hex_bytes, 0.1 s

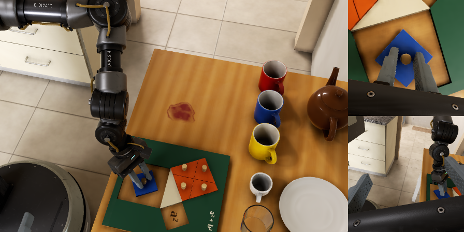R -348 791 251, 9 18 98, 93 -36 -2, 110. L -97 1080 467, 35 88 -33, -68 0 -73, 24. Camera 1117, -1 84 54, 100 1 0

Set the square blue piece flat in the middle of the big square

80080080080080080000081F8007C9800800800A84
